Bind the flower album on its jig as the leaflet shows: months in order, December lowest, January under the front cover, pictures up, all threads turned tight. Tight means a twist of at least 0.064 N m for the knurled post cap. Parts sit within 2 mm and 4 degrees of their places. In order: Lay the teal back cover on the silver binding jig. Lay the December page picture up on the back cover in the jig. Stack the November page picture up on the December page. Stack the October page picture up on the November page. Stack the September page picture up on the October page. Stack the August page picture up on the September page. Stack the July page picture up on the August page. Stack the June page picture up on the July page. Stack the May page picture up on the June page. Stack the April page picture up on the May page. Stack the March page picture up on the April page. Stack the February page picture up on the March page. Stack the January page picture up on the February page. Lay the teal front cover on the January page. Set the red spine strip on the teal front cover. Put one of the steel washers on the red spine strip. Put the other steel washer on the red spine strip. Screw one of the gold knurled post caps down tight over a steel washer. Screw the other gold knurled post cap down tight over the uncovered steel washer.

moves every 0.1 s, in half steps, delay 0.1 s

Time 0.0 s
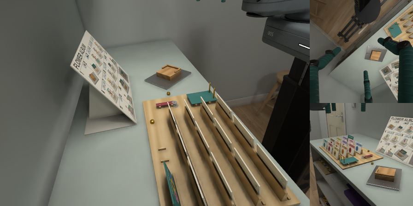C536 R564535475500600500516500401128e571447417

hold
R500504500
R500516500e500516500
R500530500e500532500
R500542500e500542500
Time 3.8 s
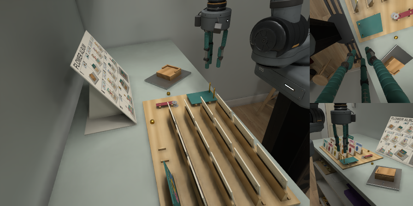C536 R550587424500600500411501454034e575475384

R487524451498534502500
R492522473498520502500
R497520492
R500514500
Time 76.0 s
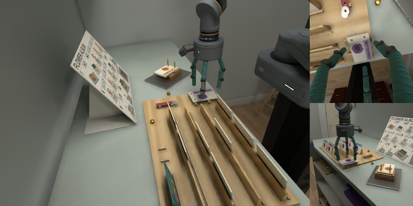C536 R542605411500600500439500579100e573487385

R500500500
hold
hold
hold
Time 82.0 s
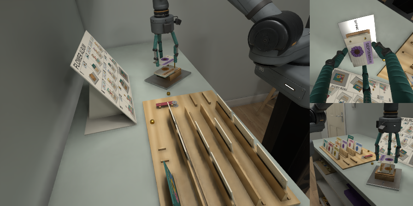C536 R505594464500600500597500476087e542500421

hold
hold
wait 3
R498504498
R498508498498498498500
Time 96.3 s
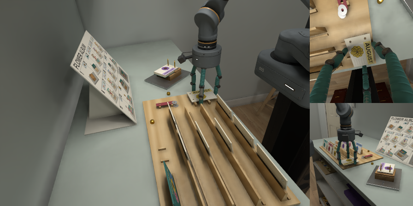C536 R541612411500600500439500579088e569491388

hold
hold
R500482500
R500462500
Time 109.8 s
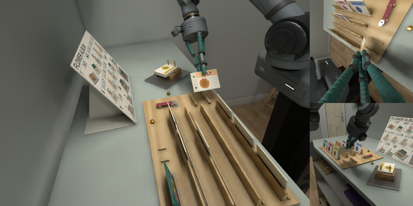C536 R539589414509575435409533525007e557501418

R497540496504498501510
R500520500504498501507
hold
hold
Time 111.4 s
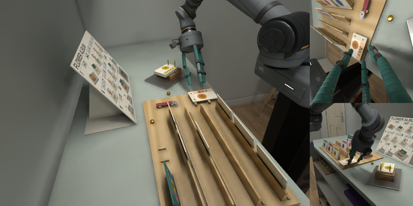C536 R538603426508579439410532530056e554509427

R508500471538528497520
R510502468542530496500
R510502468544530494516
R508502471544530494500e536442406
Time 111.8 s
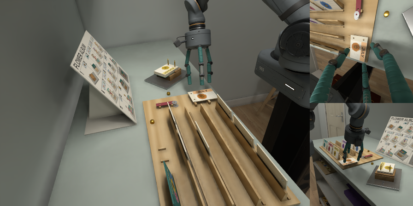C536 R539602420500592461419523554080e565498408

R508502471542528494517
R509504475538526495500
R509504479534522495500
R504512487520514497500
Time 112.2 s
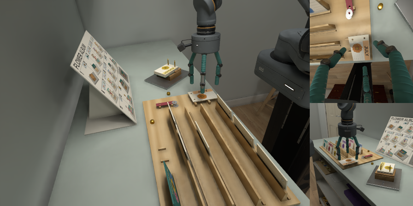C536 R541603413499600491434506575100e573488389

R499518496
R500514500
hold
R500500500
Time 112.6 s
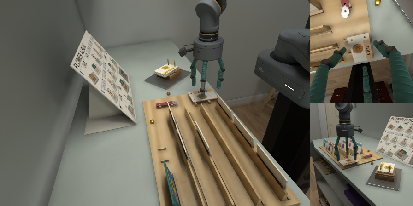C536 R542605412500600500439500579100e573487386

hold
hold
hold
hold
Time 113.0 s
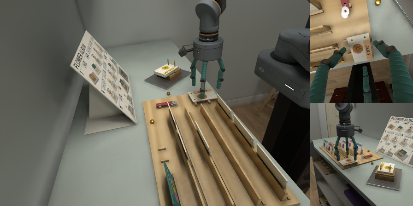C536 R542606412500600500439500579100e573487386

R500516500
R500530500502502500495
R496532501
R494522501500500500500
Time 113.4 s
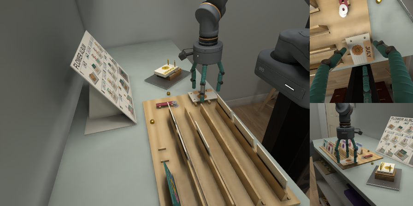C536 R542610412500600500439500579096e571489387

R496512501
hold
hold
R500500498500500500481
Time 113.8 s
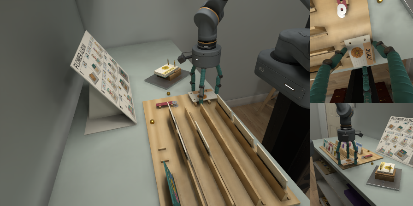C536 R541612412500600500439500579095e569491388

hold
R500500500
hold
hold
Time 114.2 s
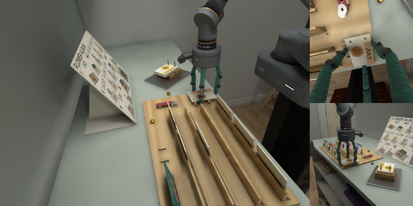C536 R541612412500600500439500579088e569491388

hold
hold
hold
R500482500
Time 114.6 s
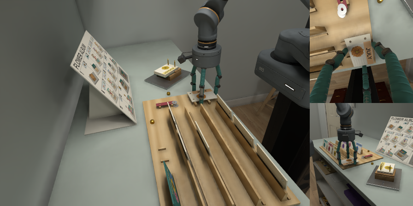C536 R541612412500600500439500579087e569491388

R500462500
R500438500
R500422500
R502416500
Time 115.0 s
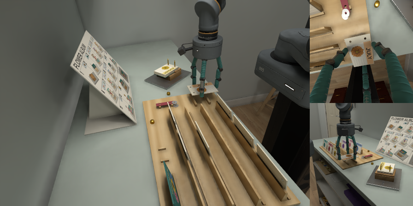C536 R541602412500600501439499579087e573487385

R502420500
R500438498
R500458500
R500480500
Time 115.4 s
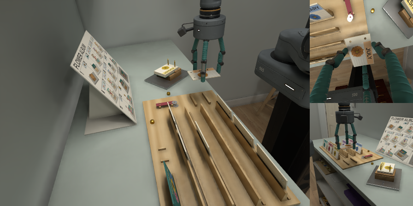C536 R541586411500600500439500579087e579480379

hold
hold
hold
R493500511500480500500
R485498520500456500500
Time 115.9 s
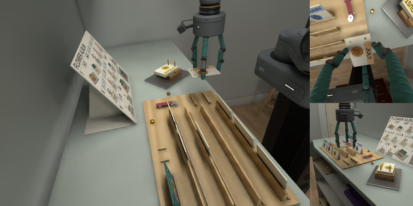C536 R541585412500600500438500578087e579480379

R478500529500438500500
R475500538500424502500e479516525
R473500540500418502500e477518527
R473500540500418500500e473516528
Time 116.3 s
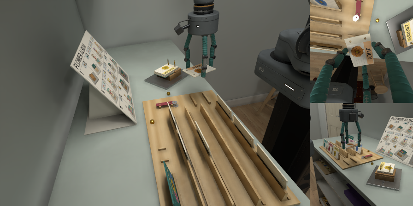C536 R537585418500600500411500545087e576482382

R471500540500418500500
R471500540500416500500
R473500540500416502500
R473500538500418502500
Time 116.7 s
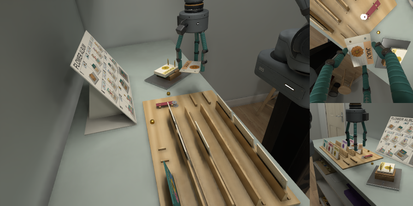C536 R531585427501600500401501484087e569485389

R473500540500418502500
R473500540502418500500
R473500540502416500500
R473500540500416500500
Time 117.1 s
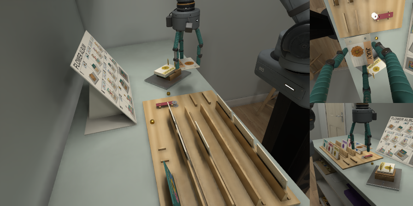C536 R524585436500600500436500423087e561488396

R473500540500418500500
R471500540500418502500e476516530
R473500538500416502500e478520529
R473498538500416500500
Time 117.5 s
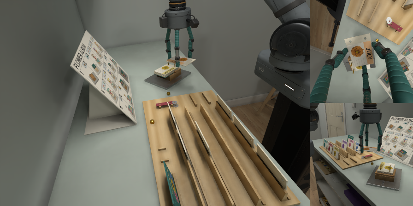C536 R519585444500600500486500401087e557491402

R473500540500418500500
R471502540500418500500
R473500540500416502500
R473498540500416502500
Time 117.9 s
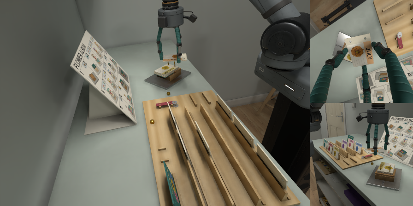C536 R513585453501600500547499412087e550494409

R473500540500418502500
R473504540502422502500
R478522531502436502500
R487542520500456500500
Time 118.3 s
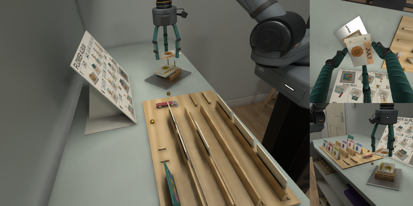C536 R507585461500600500590500456087e545496417

R491544509500478500500
R497534504
R500518500
hold
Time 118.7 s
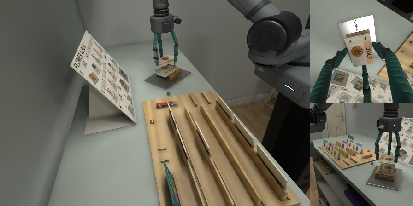C536 R505594464501600500597499475087e542500421

hold
hold
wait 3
R498506498500498500500
R496512499500496500500e498510498
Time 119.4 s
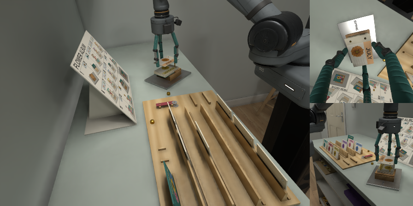C536 R505594464500600500597500475087e542500421

R498520498e498518498
R500526500e496518503
R500532500
R498534500
